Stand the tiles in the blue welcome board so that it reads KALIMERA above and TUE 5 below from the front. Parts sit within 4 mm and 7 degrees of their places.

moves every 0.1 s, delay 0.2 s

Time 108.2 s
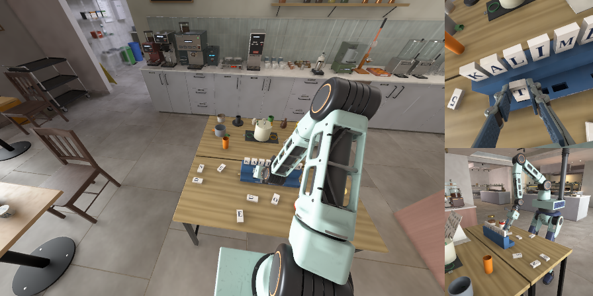C545 R553678383502577564598511483031e561538324

R501502500502500498500
R499503498506500497500
R498504496509500496500
R498506495511499496500
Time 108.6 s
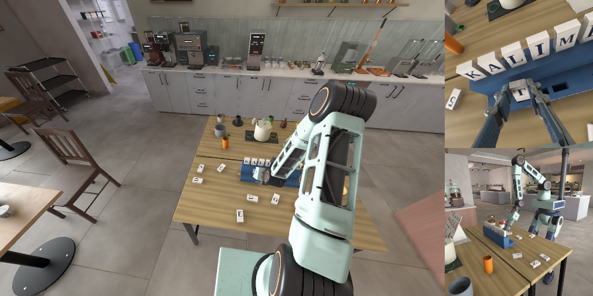C545 R553680383503575566598511484031e562540326

R498508494511499495500
R498509495510500496500
R498509496508500497500
R499505497505500498500
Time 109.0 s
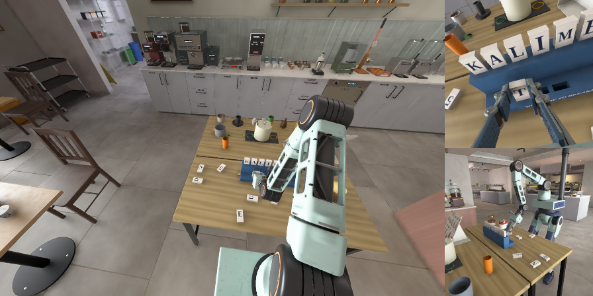C545 R552683380507563578599506486031e561551332

hold
hold
R500501500499500500510
R500501500499500500505
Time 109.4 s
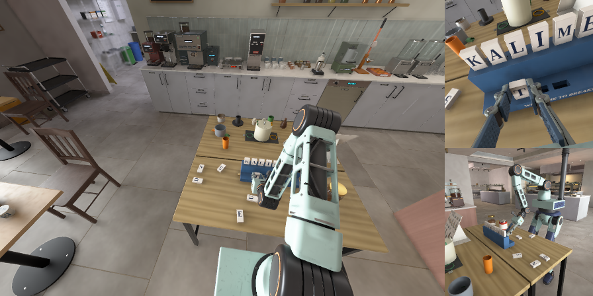C545 R551684379509557581599504486031e561559336

hold
hold
R500499500
R500495497
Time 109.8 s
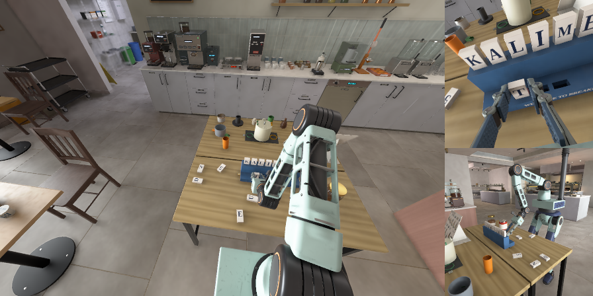C545 R551685379509558581599504486036e561559336

R500488494
R500477491
R499472489500499500511
R497482489495494499500
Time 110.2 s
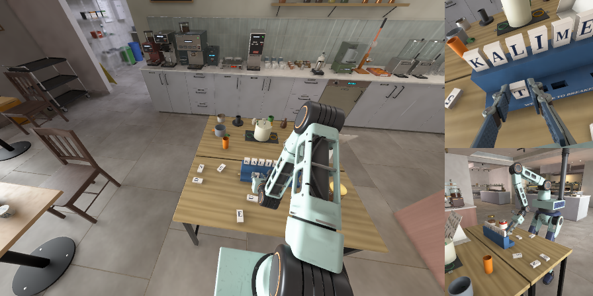C545 R551681377509558581599504486036e561556335

R494498492490489498500
R493505493488486498500
R493506492488485497500
R493506491489485496500
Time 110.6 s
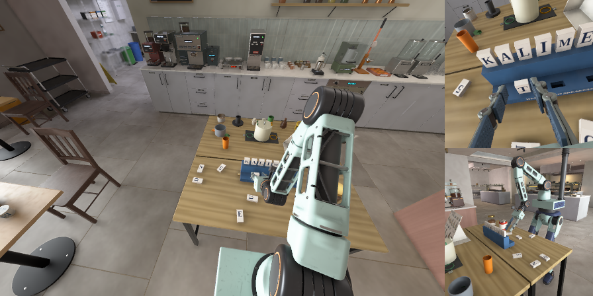C545 R549675373501566575600502497047e560544329

R493506492489485496500
R493505493489485495500
R494505492489486494500
R493505492490486493500
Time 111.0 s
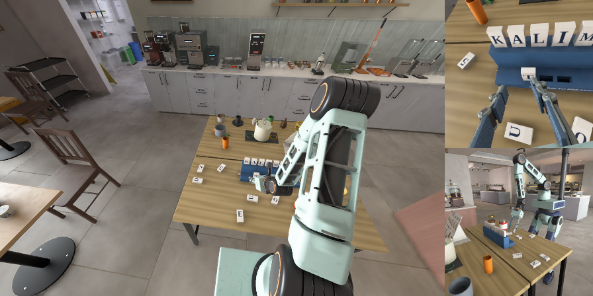C545 R546678370490578562598498520047e559537324

R494505493490486492500
R494505493490486491500
R494504493490487491500
R495504493491488491500
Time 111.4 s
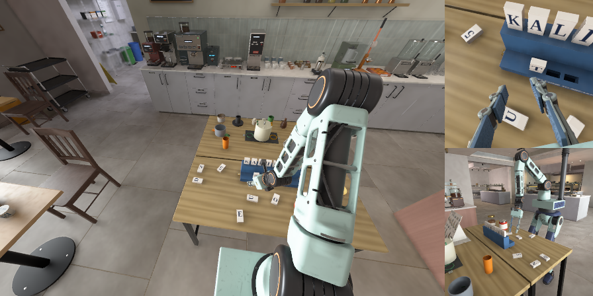C545 R543680366487588546591492541047e555532322

R495504494491488490500
R495505493490488489500
R495504494490488489500
R496504494491489489500
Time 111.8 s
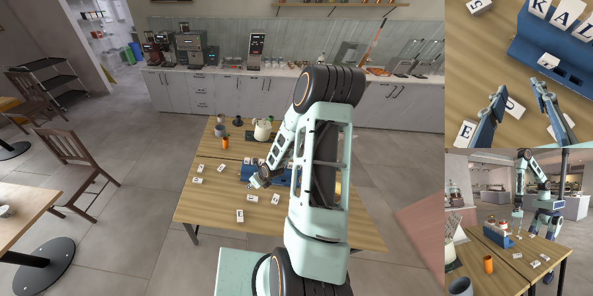C545 R541682363493595531580486559047e547530322

R496504494491489488500
R496504494490489487500
R497503494490490487500
R497503495490490488500
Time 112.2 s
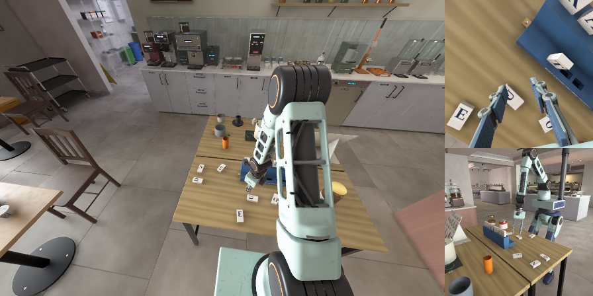C545 R539684361506598517565484574047e534530324

R496503495490490488500
R497504495490491487500
R497503495490491487500
R496503495490491487500
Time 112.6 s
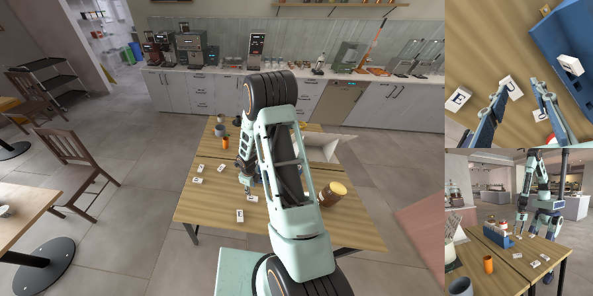C545 R538685358522597503550486585047e521534325

R497503495490491487500
R497503495489491487500
R497503495489492488500
R497503496491493490500
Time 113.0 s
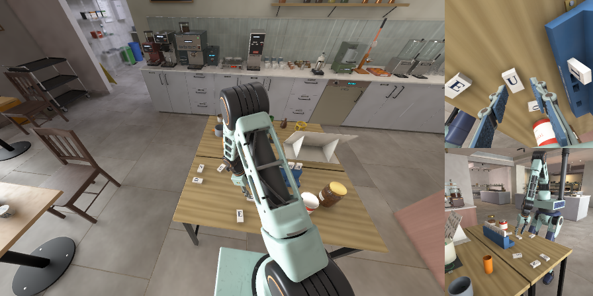C545 R536686356541591492535492593047e509541327

R498503496493495492500
R499502497495496495500
R499502499498498497500
R499501500499499499500
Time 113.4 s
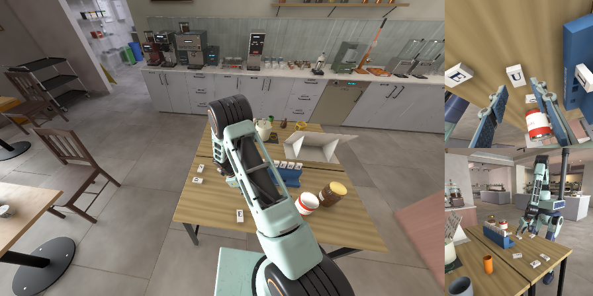C545 R535687354555582485526500597047e502549329

hold
hold
hold
R500511499501500499500
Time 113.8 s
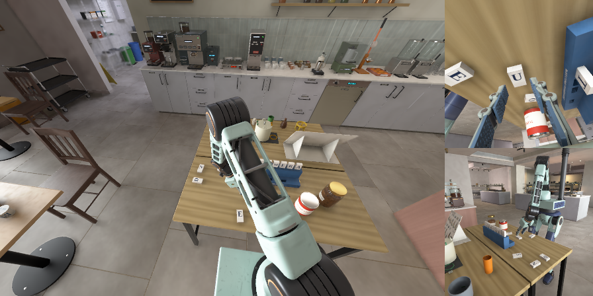C545 R535688354556581485524501597047e501550330

R500521499502501499494
R499522499
R500516500500500500494
R500509500
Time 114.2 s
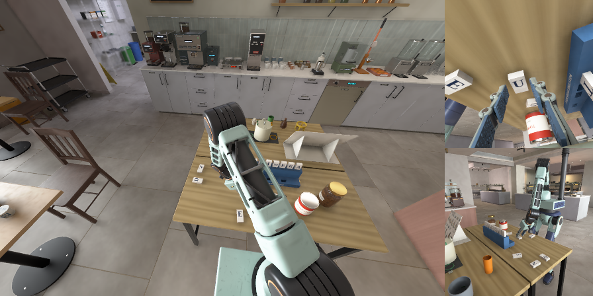C545 R535693354557581485525500597041e499554331

R500504500
hold
hold
R500500500500500500486
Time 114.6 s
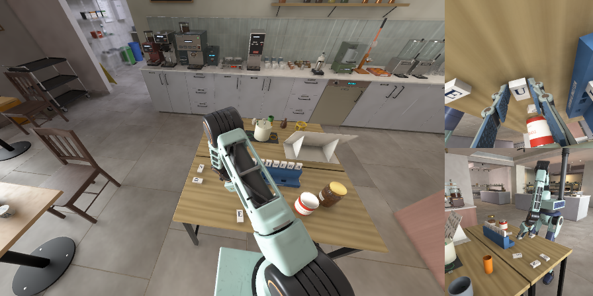C545 R535697354557581485525500597039e498559332

hold
hold
hold
hold
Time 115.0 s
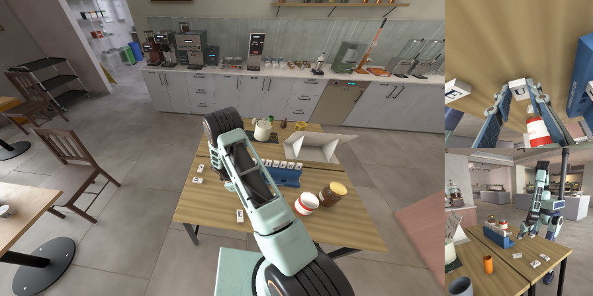C545 R535697354557581485525500597031e498559332

hold
R500500500501500500490
hold
hold
hold
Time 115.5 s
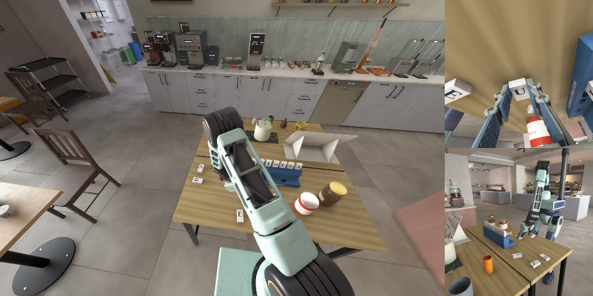C545 R535697354557581486525499597031e498559332

hold
R500491500
R500481500
R502480501503504503500
R503485502506508505500
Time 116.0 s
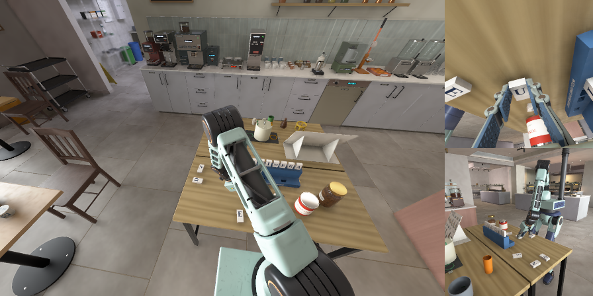C545 R535694354557581486525499597031e498557331

R505486503508511507500
R505487503510513507500
R506489505511513508500
R505491506511513508500
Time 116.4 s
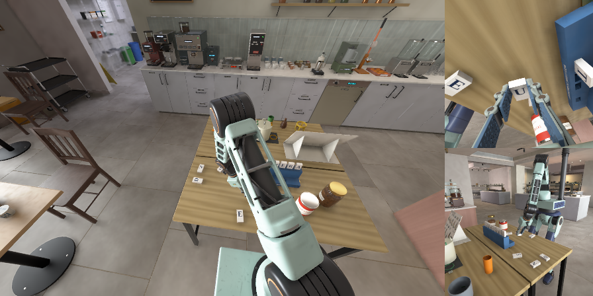C545 R536687355548587488538492592031e503547329

R505493506511513508500
R506494507511513508500
R506493508511513508500
R506493508510513509500
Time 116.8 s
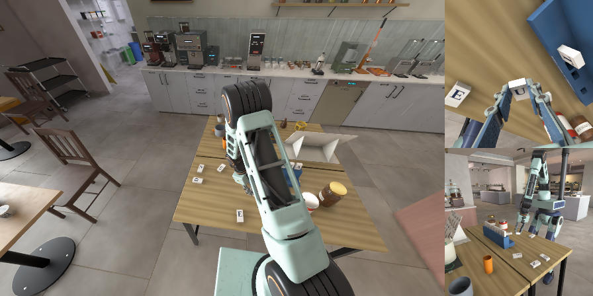C545 R539684357535593495556483581031e510539326

R507494508511513509500
R507495509511513508500
R507495510511513508500
R507496510511512508500
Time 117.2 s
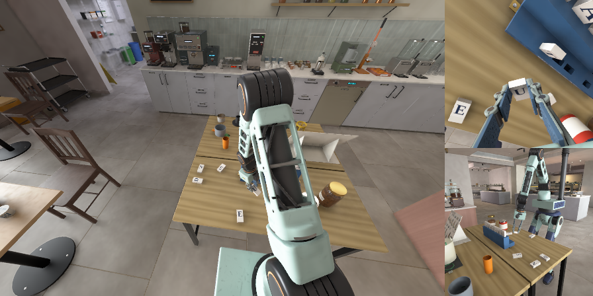C545 R542681361523597506574479564031e518533324

R508495511511512508500
R509494511511513509500
R509494511511513509500
R510493511511513509500
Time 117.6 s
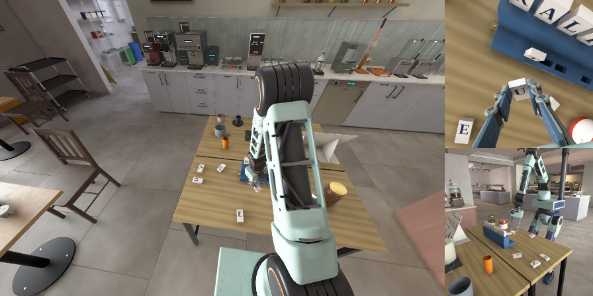C545 R545679366513597519587479545031e525529322

R511493511511513508500
R512492512511513508500
R512491512511513509500
R513491512511513509500
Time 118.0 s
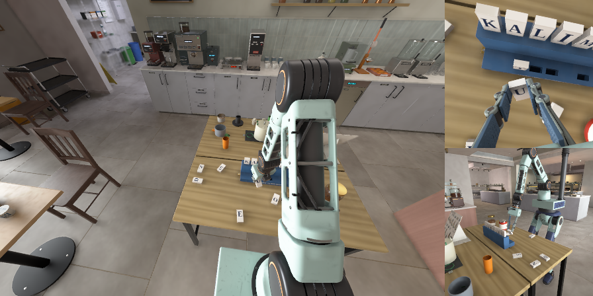C545 R550676371506594533596485524031e536527321

R513493511511513508500
R513495511511513508500
R515499511511513509500
R516504511510512508500
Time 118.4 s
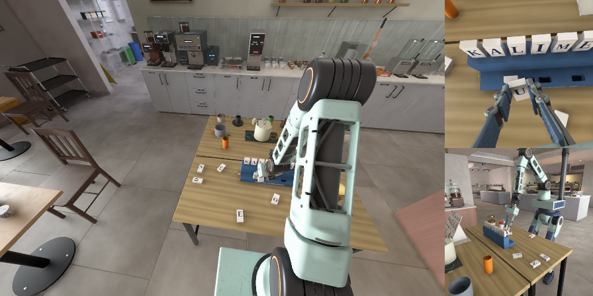C545 R556673376503587548600496502031e547527319

R513508509509510507500
R510508507508508505500
R507506504505505503500
R504504502502503502500
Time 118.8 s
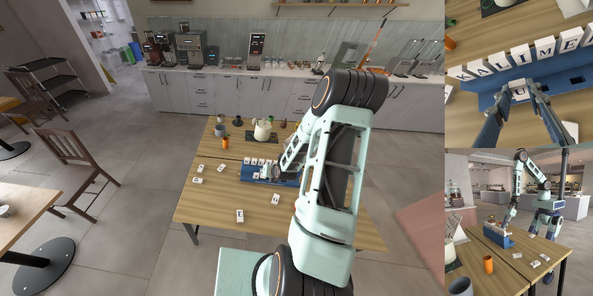C545 R562675380502580560599508485031e557532321

R502501501501502501500
hold
R500500500
hold
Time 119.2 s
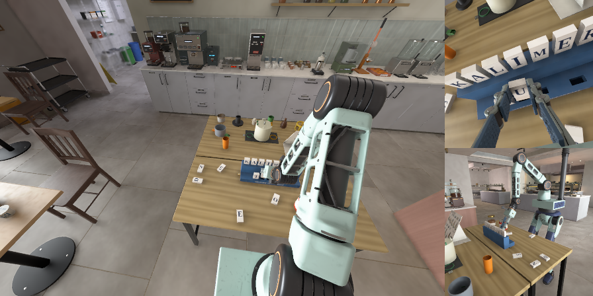C545 R564676381503578563598511481031e560535323

R500501500
R500505500501499500500
R499509500
R500508500
R500505501
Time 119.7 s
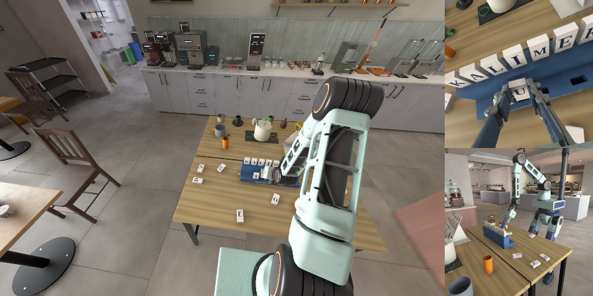C545 R563678381503577564598511482031e561536324

R500502501501500499500
R500502500502500498500
R499503498506499498500
R498505496510499497500
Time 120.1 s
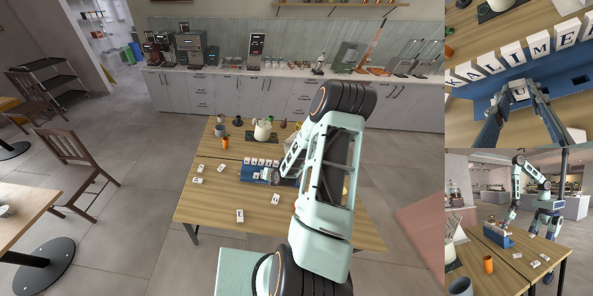C545 R563680381504576565598511482031e561539325

R498507494511500496500
R497507494511500495500
R498508495510500495500
R498509495508500496500
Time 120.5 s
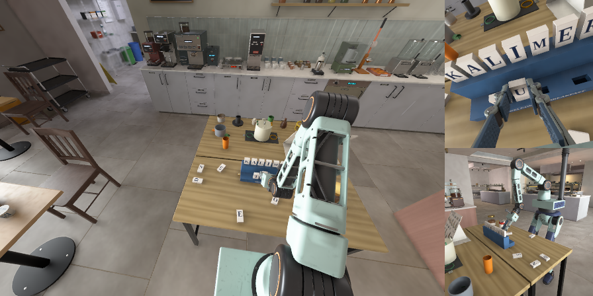C545 R563682379507566575598508484031e561547330

R499506497505500498500
hold
hold
hold
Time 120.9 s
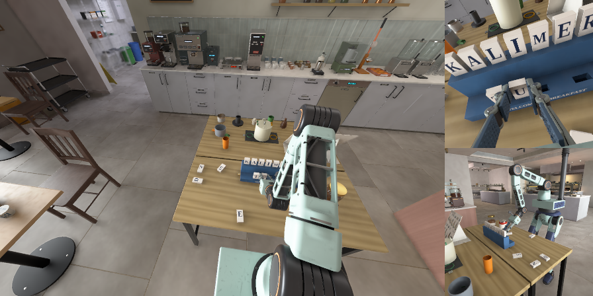C545 R562685377510557581599504485031e561558336

R500501500499500501510
R500501500499500501505
R500500500500500500500
hold
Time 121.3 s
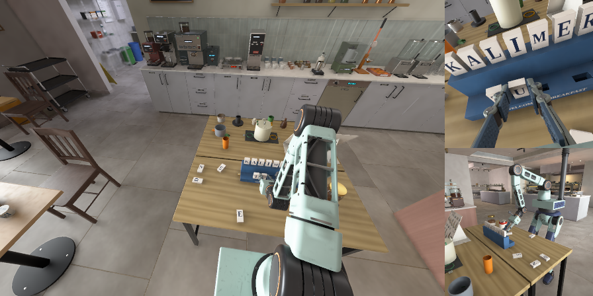C545 R562685377509558581599505485037e561558336

R500497499
R500492496
R500483493
R499472490
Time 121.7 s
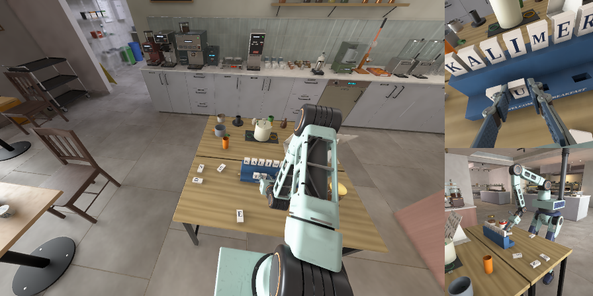C545 R562684377510558581599505485036e561558335

R496477488496499501511
R492498488488499502500
R488513489483499502500
R486517487482499502500
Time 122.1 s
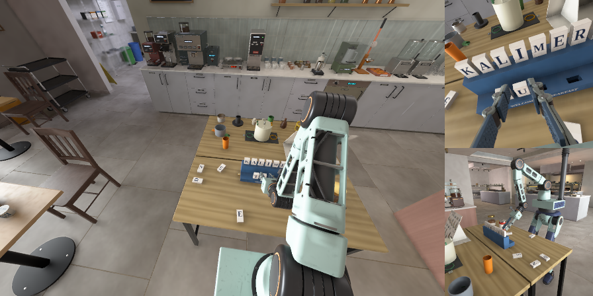C545 R561676372508562578599505485041e560547331

R487515485481499503500
R487513485481498503500
R486512484481498503500
R485512483481498503500
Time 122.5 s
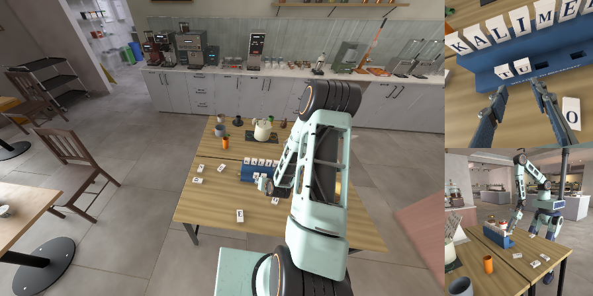C545 R555682367504581558599505486047e555539327

R485510482481498503500
R486508482482498503500
R486506481482498502500
R484505480481498502500
